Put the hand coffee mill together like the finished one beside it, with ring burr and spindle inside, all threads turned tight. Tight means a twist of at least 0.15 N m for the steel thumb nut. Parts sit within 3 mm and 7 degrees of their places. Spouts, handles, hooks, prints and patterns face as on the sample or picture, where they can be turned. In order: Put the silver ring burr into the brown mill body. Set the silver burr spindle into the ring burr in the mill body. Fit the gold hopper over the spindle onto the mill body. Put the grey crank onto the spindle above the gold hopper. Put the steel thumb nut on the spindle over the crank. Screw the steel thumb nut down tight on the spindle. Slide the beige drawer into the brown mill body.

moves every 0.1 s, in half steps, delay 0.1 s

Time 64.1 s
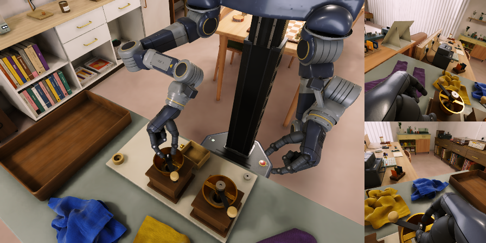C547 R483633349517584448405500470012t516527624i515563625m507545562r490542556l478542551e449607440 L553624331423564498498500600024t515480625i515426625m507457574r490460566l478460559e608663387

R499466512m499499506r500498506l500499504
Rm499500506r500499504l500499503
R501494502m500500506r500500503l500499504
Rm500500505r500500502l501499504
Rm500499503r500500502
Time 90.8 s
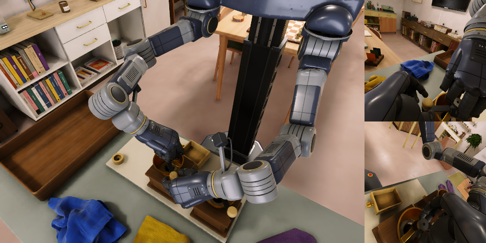C547 R483636347500600500599500486020t515529625i524564626m506565625r490540566l479539559e461598422 L489637329464567565587499549015t515475625i516431626m506457574r490460566l479461559e582636358

R502500504500542500500t501509498i499495499m500498499r500500499l500500499
R500500504500572500500t502513497i499494498m500497498r500500497l500500497
R500498504500592500500i499494498m500496498e449510576
R502498504499598498500t502512497i499492498m499495498r500500497l501501497
R503498503499594498500t502513496i499491498m499494498r500500497e469480556
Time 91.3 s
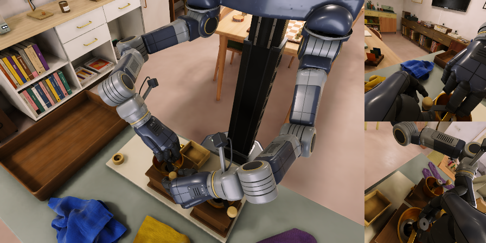C547 R483636347499600500574501433018t515531624i524563625m507564625r490540563l479539557e449600438 L489637329464567565587499549015t515475625i516431626m506457574r490460566l479461559e581636358

R504498500499588498500l501501498
R504498500500586500500t502513496r500500497l500500498e490450520
R503498503500584500500l500500498e500454500
R503498501499582498500i498491497r500501497l500500498
R503498501499588498500
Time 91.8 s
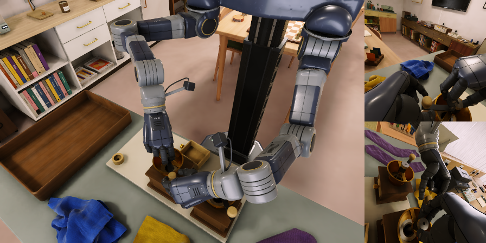C547 R484636347500600500503500400017t515531624i525563626m506563625r490540559l479540553e447589443 L489637329464567565587499549015t515475625i516431626m506457574r490460566l479461559e581636357

R503500501500594500500
R504500500500600500500r500501498l500501499e542472430
R502498499502606499500
R502500499502610499500e566488414
R502500499500612500500r499501499l500501499
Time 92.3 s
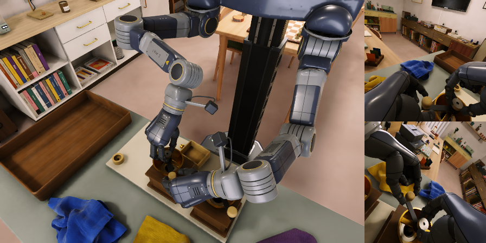C547 R484636347500600500422500437017t514531624i524562626m506563625r490542556l478541551e459582425 L489637329464567565587499549015t515475625i516431626m506457574r490460566l479461559e581636357

R501498502500606500500e576508423
R502500504502596499500e572504438
R502500504502572499500e560492454
R502498504500534500500
Rt503511497i498493498m501496498r500501500
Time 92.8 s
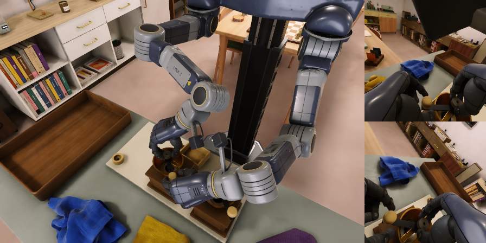C547 R484636346500600500401500514017t514531624i524562626m506563625r490543556l478542551e474581411 L489637329464567565587499549015t515475625i516431626m506457574r490460566l479461559e581636357

Rt503509498m501498499
hold
R501498502500496500500t501505499i499496499m500499500
R501498502500492500500t499500500i501500500m499500500r500499500
R501498502500474500500t499499500i500501500m499501500
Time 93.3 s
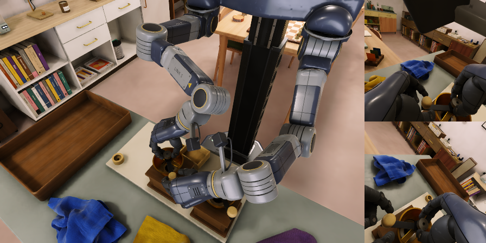C547 R484636346500600500401500513018t515530624i524563626m506563625r490543556l478542551e473581412 L489637329464567565587499549015t515475625i516431626m506457574r490460566l479461559e581636357

R501498502500446500500t499498500i500503500m500503500
R500500504500420500500t500497500i500504500m500504500e444484550
R500500504500402500500t500496500i500505500m500505500r500499502l500499501
R500498504500392500500m500503500r500497503l501497503e427494580
R502498504499390498500r500499506l500499504
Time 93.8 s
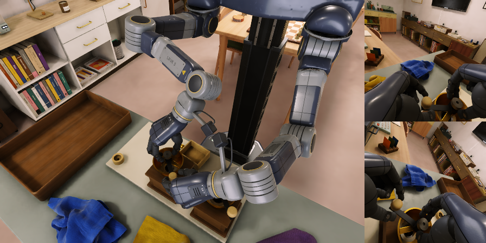C547 R484636346500600500414500449028t514526624i524569626m506568625r490541557l478541551e459579426 L489637329464567565587499549015t515475625i516431626m506457574r490460566l479461559e581636357

R502498504499394498500r500499504l500499503e443518577
R501500502497402499500r500500503l501499505e457514569
R500498500497408499500r500500502
R500498500500414500500r500500502l501500504e475538540
R498498501500416500500r500500502l500500502
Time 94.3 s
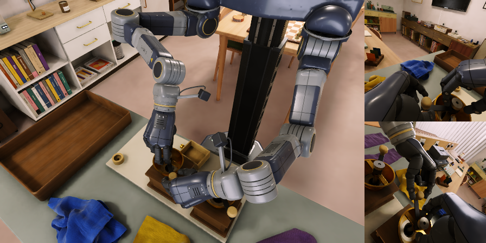C547 R484636347500600500483500402030t514525624i524570626m506569625r490540563l479539558e449582441 L489637329464567565587499549015t515475625i516431626m506457574r490460566l479461559e581636357

R500498500498418501500r500500502
R501500502498416501500r500500502
R501500502500414500500
R500500500500408500500t501500500e530550446
R501500502500400500500
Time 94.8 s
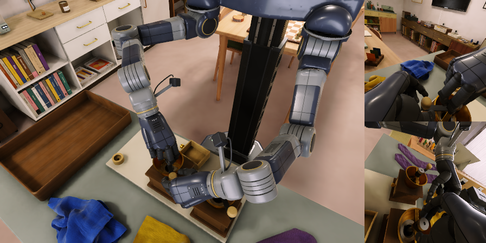C547 R484636347500600500557500418030t514525624i524570626m506569625r490540566l479539560e448596441 L489637329464567565587499549015t515475625i516431626m506457574r490460566l479461559e581636357

R503500501498400501500
R503498501498406501500
R503498503499436503500
R502498504499474503500
hold
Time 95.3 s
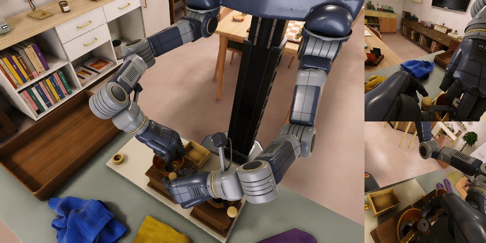C547 R484636346501600499599499486030t515525624i524570626m506569625r490540566l479539560e461598422 L489637329464567565587499549015t515475625i516431626m506457574r490460566l479461559e581636357

R497500503500500500500
hold
hold
R501498502501504502500t500502500i499496499m500499500
R501498502501506502500t500505500i499493499m500491500
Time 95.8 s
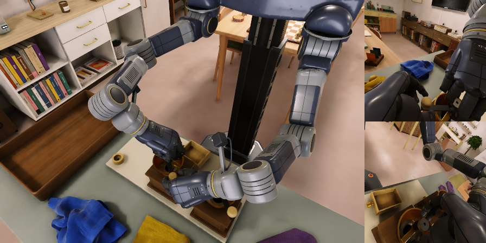C547 R484636346501600499599499488030t515525624i524570626m506569625r490540566l479539560e461598421 L489637329464567565587499549015t515475625i516431626m506457574r490460566l479461559e581636358

R499498503500508500500t500505500i500494500m500490500
R499500503500512500500t500505500i500496500m500495500e492498510
R502500504500536500500t499500500i500495500m500501500
R502498504500566500500t500504499i500499500m500498499
R500500504500588500500t501510497i499497499m500494498r500501498l500501498e449512575
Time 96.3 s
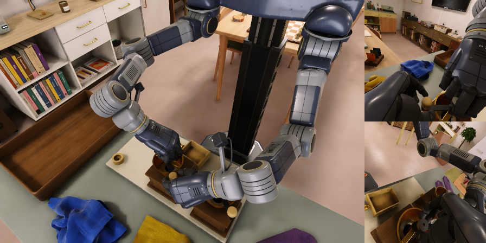C547 R484636346500600500594500467020t514528625i524562626m506563626r490540566l479539560e455600429 L489637329464567565587499549015t515475625i516431626m506457574r490460566l479461559e581636357

R502500504500600500500t502515496i499495498m500491497r500500497l501500497
R503498503497596499500r500500497l501501497
R503498503497590499500i499494498r500500497l501501497e476466544
R503498501499586498500r500500497
R503498501499584498500r500500497l500500498e499460503
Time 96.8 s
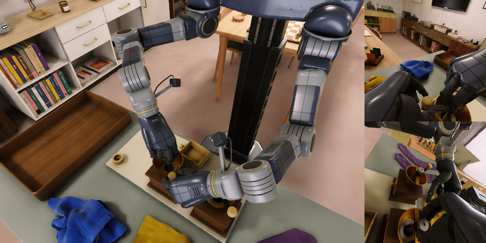C547 R484636347500600500536500407017t515530624i524562625m506562625r490540562l479540556e447593444 L489637329464567565587499549015t515475625i516431626m506457574r490460566l479461559e581636357

R503498503500582500500
R503498503502586499500r500501497l500500498
R503498501501592497500
R503498501499598498500t502512497i499496499m500493497r500501498l500501498
R503498501500604500500m500493497r500501498e551478421
